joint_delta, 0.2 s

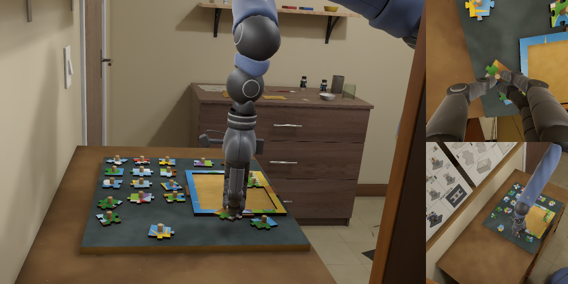R joints 112 8 -121 112 -56 10 -70, 634 86 81, 1 1 -100, -15 -99 -1, 3, tips 0 -13 177, 15 15 178, -15 10 178. Torso joints 725. Base. Camera 784 990 510, -10 -95 -30, -99 8 7

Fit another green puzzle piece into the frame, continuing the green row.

R493539516536477486715498t500502499i500499500m500500500 B500500500
